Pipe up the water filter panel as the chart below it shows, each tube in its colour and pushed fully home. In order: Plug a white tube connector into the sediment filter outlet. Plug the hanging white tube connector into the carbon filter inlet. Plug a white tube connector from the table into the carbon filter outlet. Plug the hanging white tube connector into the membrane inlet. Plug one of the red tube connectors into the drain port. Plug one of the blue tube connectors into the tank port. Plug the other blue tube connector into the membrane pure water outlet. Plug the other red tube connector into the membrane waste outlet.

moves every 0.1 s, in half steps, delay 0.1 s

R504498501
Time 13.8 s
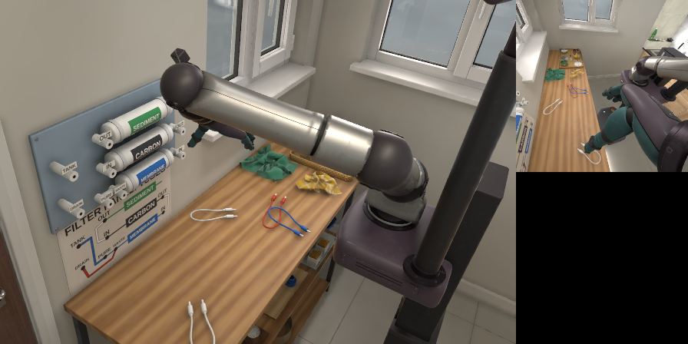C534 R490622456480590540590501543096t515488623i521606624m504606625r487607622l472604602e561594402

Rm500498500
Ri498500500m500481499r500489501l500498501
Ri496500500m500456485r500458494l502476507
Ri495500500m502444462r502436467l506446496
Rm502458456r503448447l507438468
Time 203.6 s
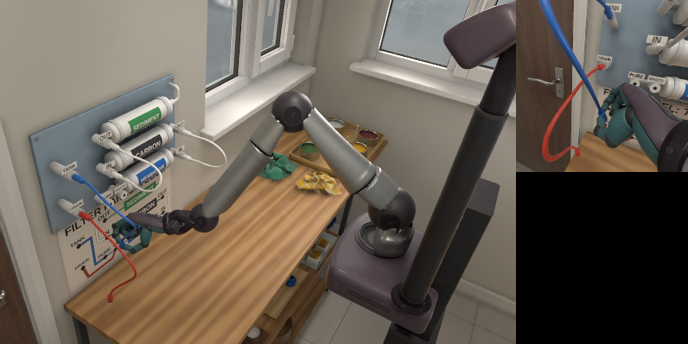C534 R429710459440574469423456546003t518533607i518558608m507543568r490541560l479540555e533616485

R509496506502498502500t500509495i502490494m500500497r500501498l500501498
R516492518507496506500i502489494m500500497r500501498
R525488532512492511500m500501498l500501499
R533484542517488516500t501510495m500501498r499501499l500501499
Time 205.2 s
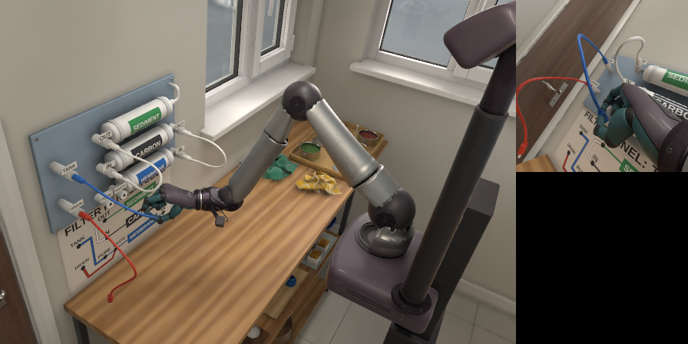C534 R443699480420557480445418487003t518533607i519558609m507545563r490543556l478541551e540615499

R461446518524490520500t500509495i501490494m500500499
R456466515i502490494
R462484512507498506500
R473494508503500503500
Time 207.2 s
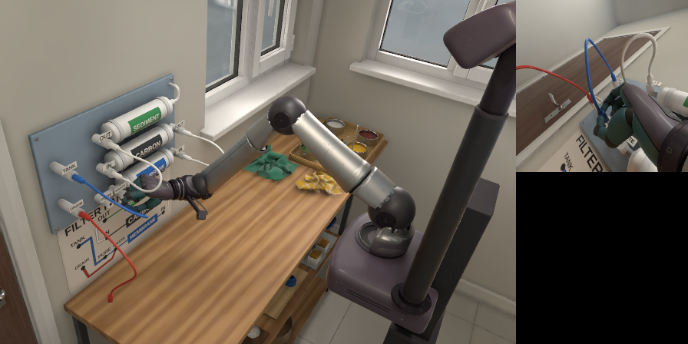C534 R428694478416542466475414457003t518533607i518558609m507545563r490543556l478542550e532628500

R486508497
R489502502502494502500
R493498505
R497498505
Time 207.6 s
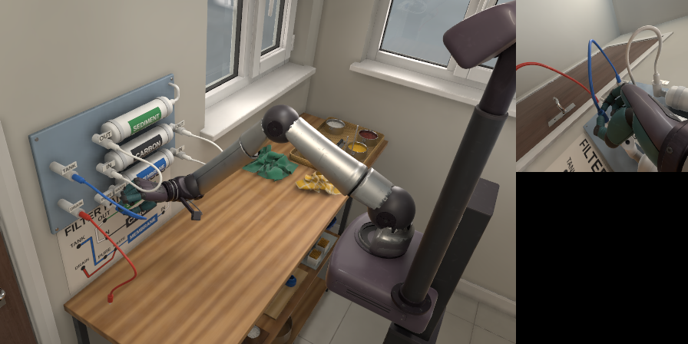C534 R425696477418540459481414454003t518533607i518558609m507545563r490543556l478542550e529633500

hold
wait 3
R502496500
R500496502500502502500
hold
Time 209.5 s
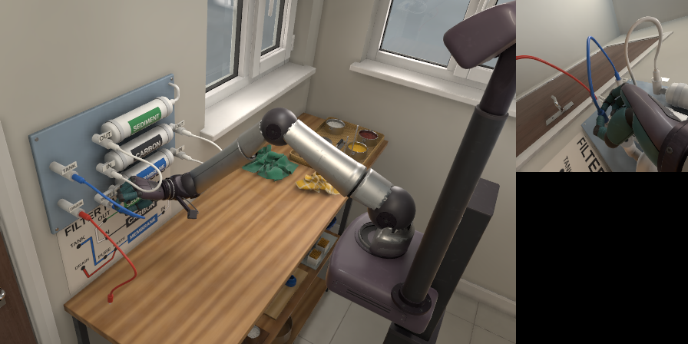C534 R423696479417540460481414453003t518533607i518557609m507545563r490543556l478542550e528635500

hold
hold
R500498502
R497500505502500502500
R496500507
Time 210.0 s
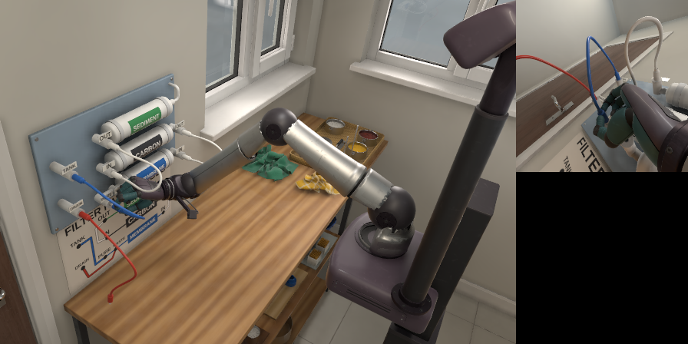C534 R422696479417540460481414453003t519533607i518558609m507545563r490543555l478542550e528635500

R494498507t500513493i503487492
R491498510t500515492i503485491
R489498512t501517490i504483489
R489500512t500519489i504481488
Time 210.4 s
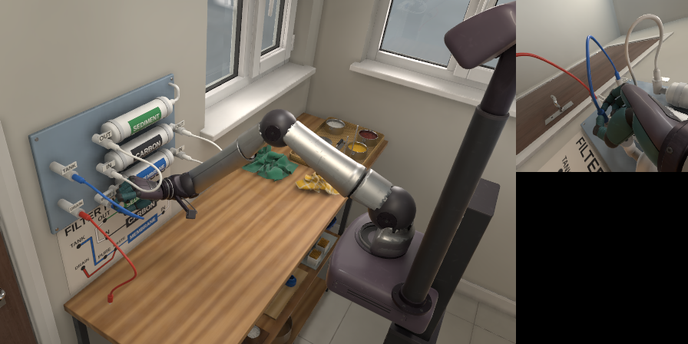C534 R421696479417539460482414453003t519533607i518557608m507545563r490543555l478542550e527636500

R491500512t501521487i504480486
R491500514t501522487i505479486
R488498516t500522487
R489496514
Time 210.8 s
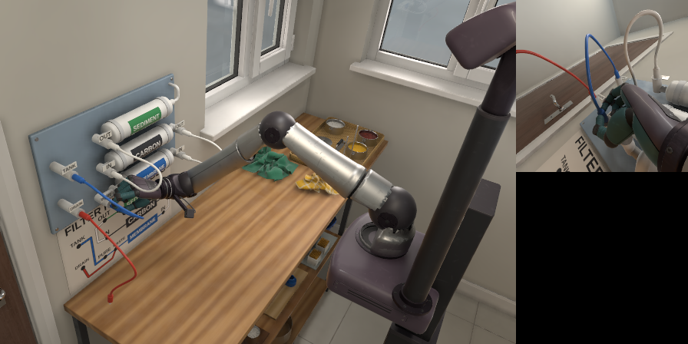C534 R420696480417539460482414453003t520534606i519557608m507545563r490543555l478542550e527638500

R487498511
R488500509
R490502510
R489502512
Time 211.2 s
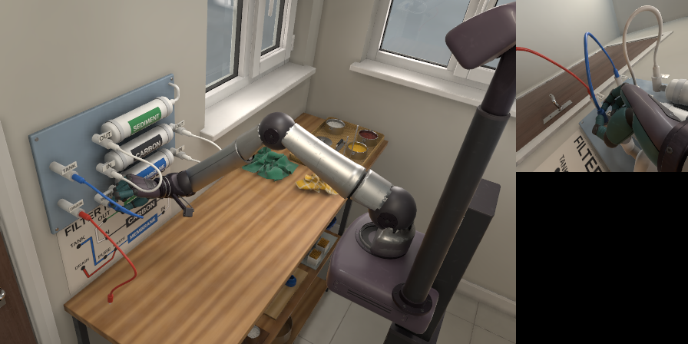C534 R419696480417539460482414453003t520534606i518557608m507545563r490543555l478542550e527639500

R489502514
hold
R489500514
R489500514
hold
R489500514
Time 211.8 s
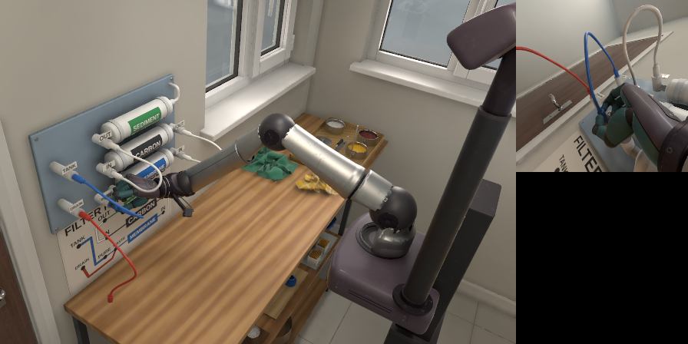C534 R419696481417539460482414453002t521534606i518558608m507545563r490543555l478542550e526639500

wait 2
R496498507t499511495i502488494
R504498501t500500501i500499500
R509498498t500498500i500502500
R511498496t500495502i499504500
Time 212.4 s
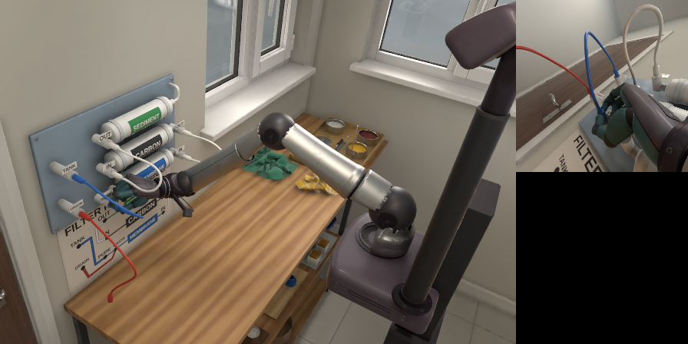C534 R419696481417539460482414453003t521533606i518558609m507545563r490543555l478542550e527639500

R510498494t498489499i499512499m500499503r500499502l500499501
R511496496t497490500i499512499m500499506r500498506l501498505
R519490506498502500500t497496499i499508499r500498504l500498504
R531490515497504497500t498500500i500502500m500500506r500498507l501498506
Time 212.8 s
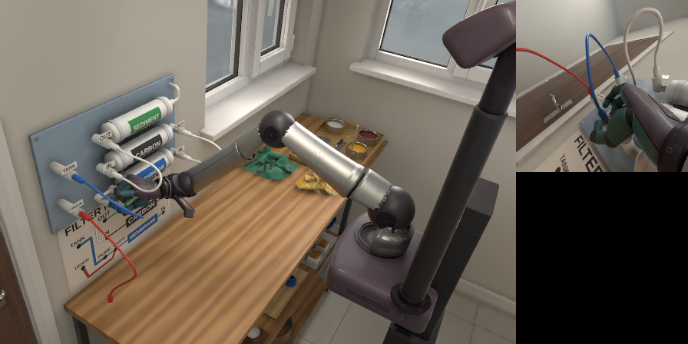C534 R420696480417539460482414453019t519523606i517570608m507544567r490542559l478541553e527637500

R551496518494510492500i500499500m500500505l500500503
R569510514491516488500t499501500m500499505r500499505l500500503
R581526504485524484500i500499500l500500502
R585542495480528479500
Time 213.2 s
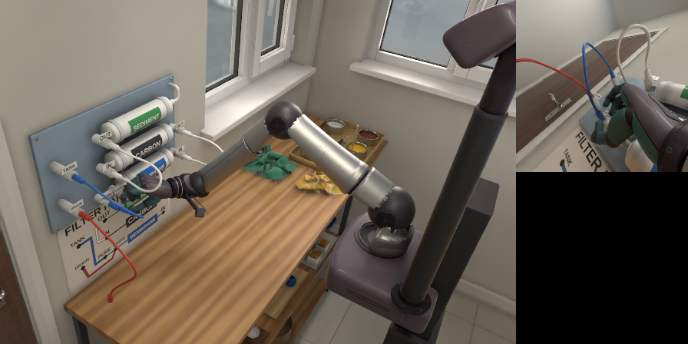C534 R429696483416542464475413458018t517524606i517570608m507544573r490540565l478540557e531631502

R581556488477528474500
R571564483476526472500l501500501
R551570483476518468500
R533576483475510466500
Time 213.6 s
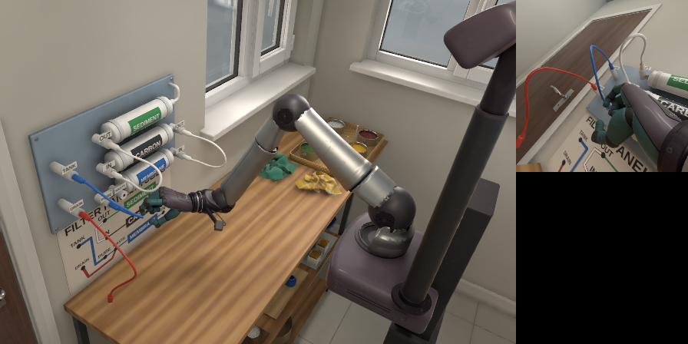C534 R442706481418549472456413476017t517525606i517570608m507543574r490540566l479539559e535626504

R507576487478498462500
R488572489480490461500
R471566491485482460500
R461562491487480460500
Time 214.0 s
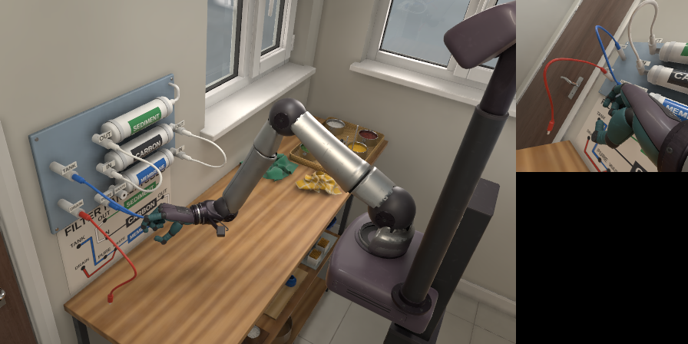C534 R443720478431562464438423486016t517525606i517570608m507543574r490540566l479539559e533630504

R455560490489480459500
R453558489489482459500
R454554485489486457500
R455552484489490457500
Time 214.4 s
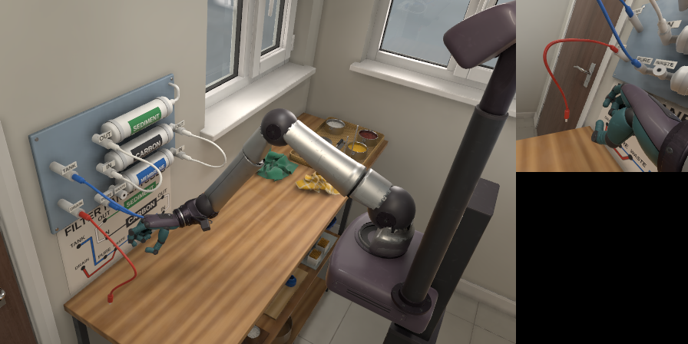C534 R436731476452573451423438483016t517525606i517570608m507543574r490540566l479539559e528637502

R453550479487494456500
R454548477487496456500
R455544473485500456500
R458540468485504456500
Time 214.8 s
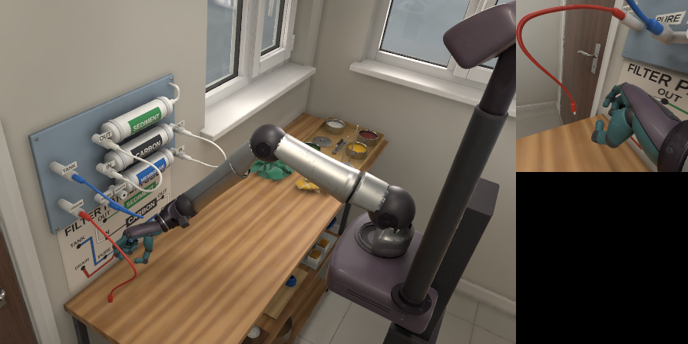C534 R428740472475579443410459483016t517525606i517570608m507543574r490540566l479539559e522645496

R462538461487506460500
R467536458488506464500
R477530456490504473500
R487520458494502480500
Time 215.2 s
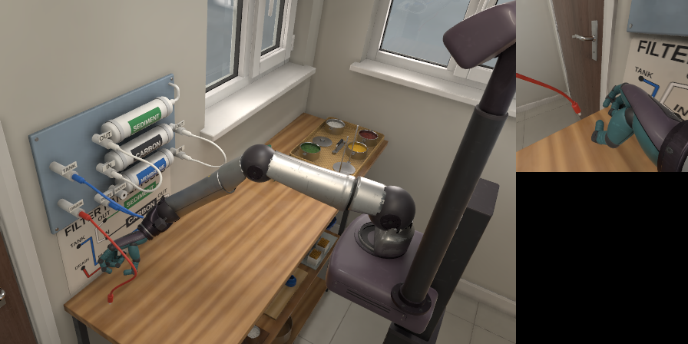C534 R422747465492577437403480488016t517525606i517570608m507543574r490540566l479539559e517655487

R495510468496502489500
R499504479
hold
R503500497
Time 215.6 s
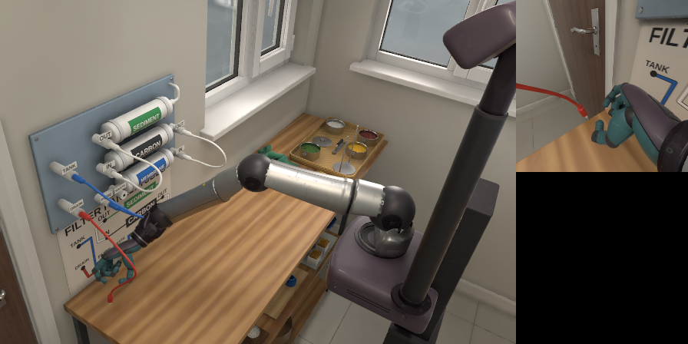C534 R420749460497576436402486489016t517525606i517570608m507543574r490540566l479539559e515660482

hold
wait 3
R505498485500498500500
R508500467500496500500
R509502451498496502500
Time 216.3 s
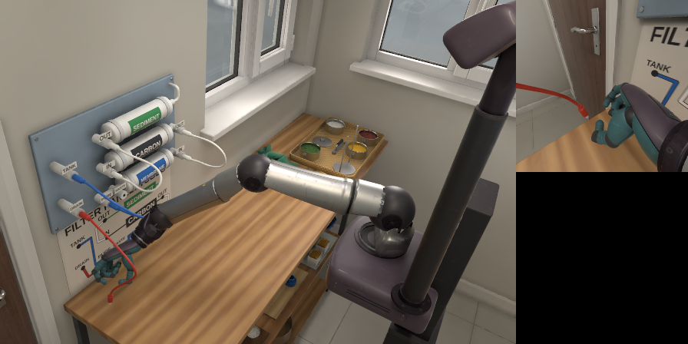C534 R420750459496576436402486489016t517525606i517570608m507543574r490540566l479539559e515660482

R510504447
R510502455500498502500
R508502467
R505500479
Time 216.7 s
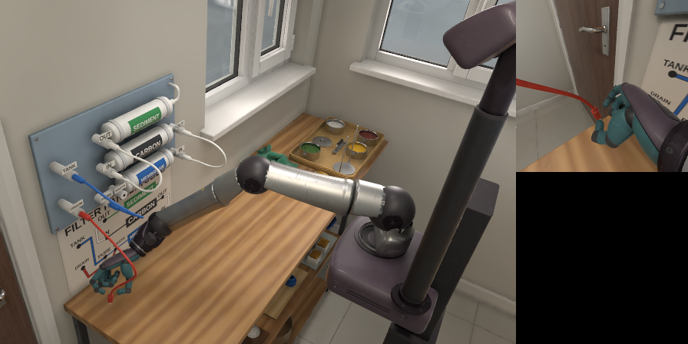C534 R421750451497576435402486487016t517525606i517570608m507543574r490540566l479540559e515659478

hold
R503498495
hold
hold
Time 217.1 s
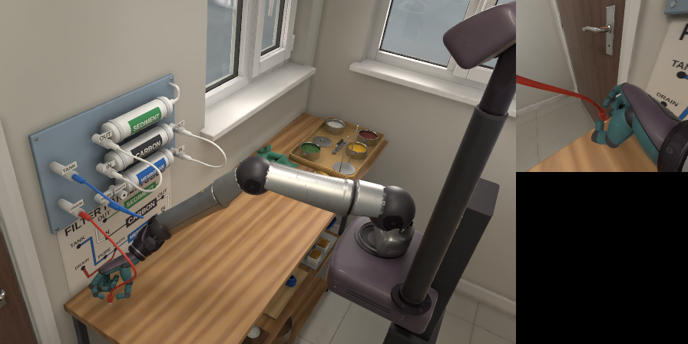C534 R422751448497576435402485487016t517525606i517570608m507543574r490540566l479540559e514658477

hold
R502496498t500505500i500495500
hold
Ri500495500
Ri500495500
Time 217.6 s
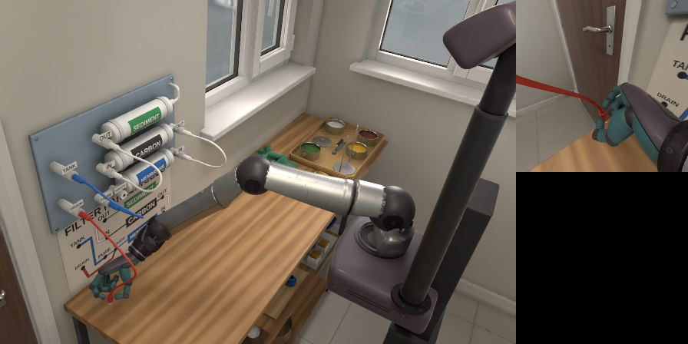C534 R422751447497576435402485487010t517529606i517565608m507543574r490540566l479540559e514658477

Ri500495500
Rt500501500i500495500
Rt500503500i500495500
Rt501504500i501495500
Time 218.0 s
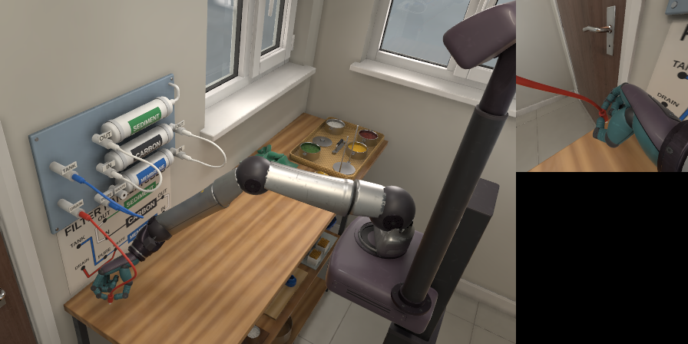C534 R422751447497576435402485487006t517530606i518560608m507543574r490540566l479539559e514658477

Ri501495500
Rt501504498i501495497m500500499r500500499
Rt501509495i502491494m500500497r500500497l500500497
Rt501514492i503487490
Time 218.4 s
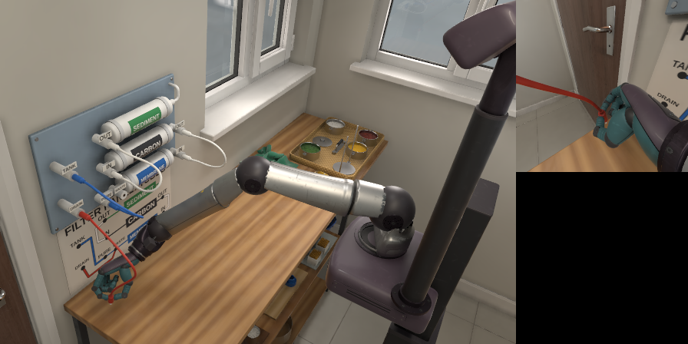C534 R422751447497576435402485487003t518532607i519557608m507543573r490540565l479540559e514658477

Rm500500497r500500497
Rt501515493i503485491m500500497r500500497l501500498
Rt501514493m500500497l501501498
Rm500500497r500500497l500501498
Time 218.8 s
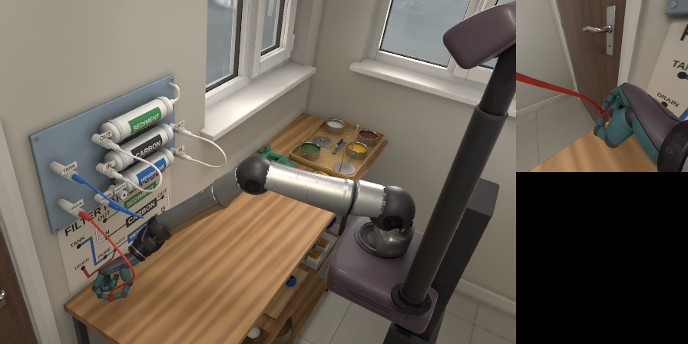C534 R422751447497576435402485487002t518533606i518558608m507543569r490540561l479540556e514658477

hold
Rm500500497r500501497l500500498
hold
Rm500500497l500501498
Rm500501498r499501498l500501498
R502498498
hold
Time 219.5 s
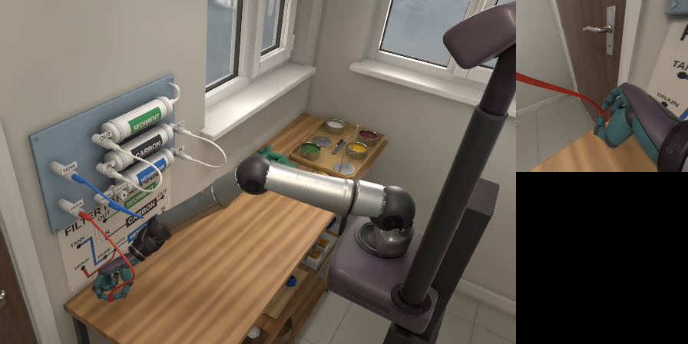C534 R422751447497576435402485487002t518534606i518558608m507544564r490541557l478541552e514658477

Rm500501499r500502499
hold
hold
R512488509503498503500
R525478518508496508500
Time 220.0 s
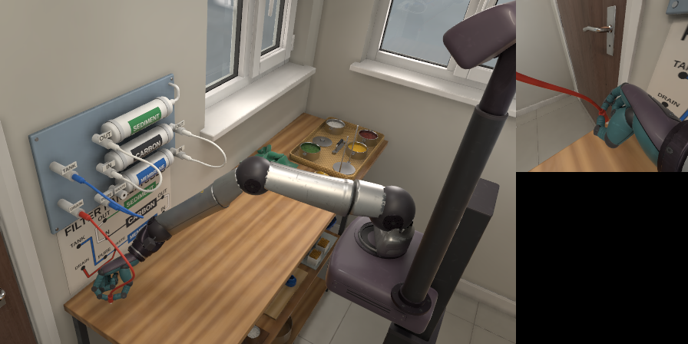C534 R422751447497576435402485487003t518534606i518558608m507545563r490543556l478541551e514658477

R538462529515494516500
R551452538520492521500
R563440549525490526500e533402542
R571432559530488531500
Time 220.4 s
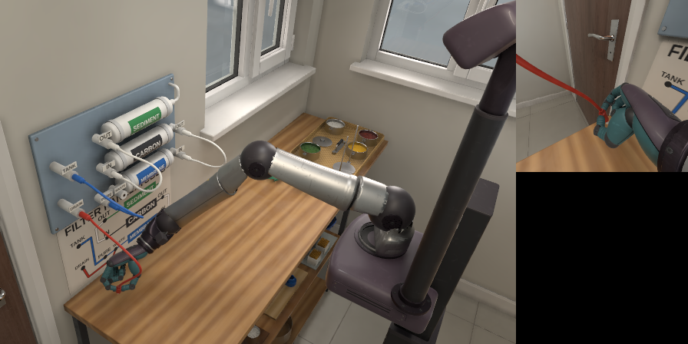C534 R428745452492581442404478482003t518534606i518558608m507545563r490543556l478541551e516649480

R578426565531488534500
R579422567533490534500
R580420571531492536500
R579416575531494536500
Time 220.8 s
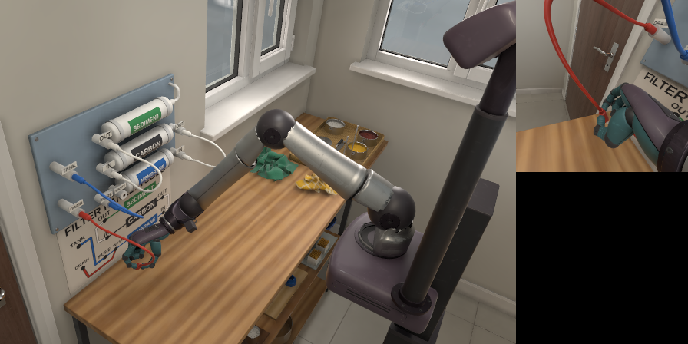C534 R440733464478588458411464471003t518534606i518558608m507545563r490543556l478541551e525630488

R576414579531496536500
R571412576531498536500
R560410571531498536500
R545406564533496534500
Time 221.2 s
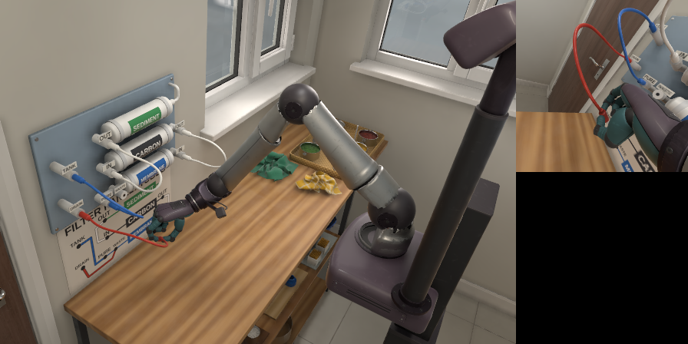C534 R451718477460588474421453462002t518534606i518558608m507545563r490543556l478541551e537614492

R525402551533494534500
R504400536534492532500
R481398522534490530500
R459398511535486528500
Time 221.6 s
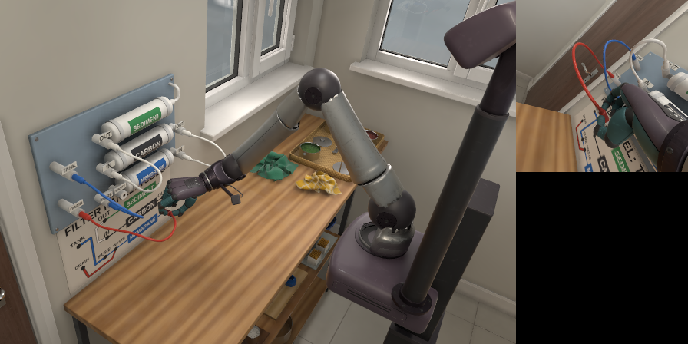C534 R454702486444582489432447449002t518534606i518558608m507545563r490543556l478541551e547603490

R439408509533486526500
R430426511528488523500
R433452514519492517500
R447476515512494511500
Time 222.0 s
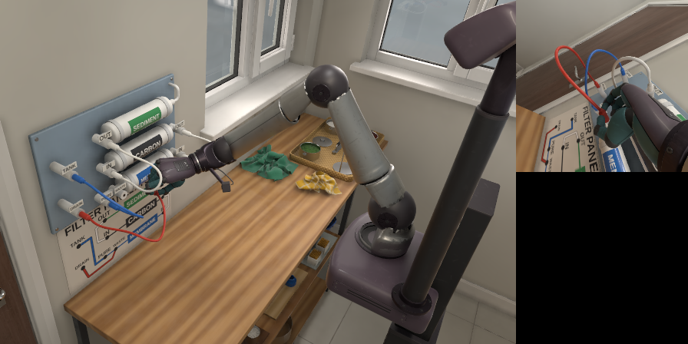C534 R443687488433574499444449435002t518534606i518558608m507545563r490543556l478541551e550599486

R465490510
R482498506
R493498505
hold
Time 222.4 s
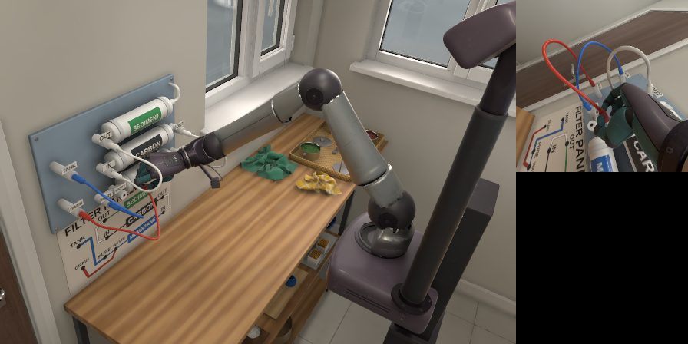C534 R437685490431572501447450432002t518534606i518558608m507545563r490543556l478541551e547602487

R500498502
Rt500513494i503484490
R502498500
hold
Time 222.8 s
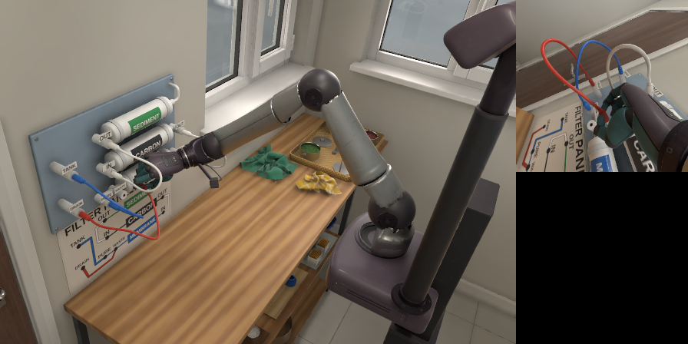C534 R436685490431572501447450432002t518534606i519557608m507545563r490543556l478541551e547602487

hold
hold
R500512498500494500500
R495528495502488500500
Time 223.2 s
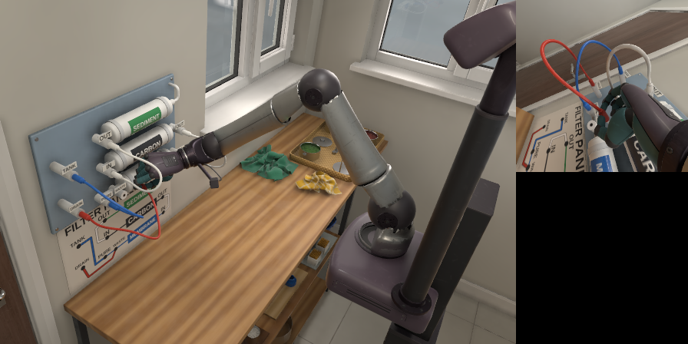C534 R436685490431572501447450432002t517534606i520557608m507545563r490543556l478541551e547602487

R490546491502482502500
R488552489502480502500
R488550491502480502500
R487540495502482502500
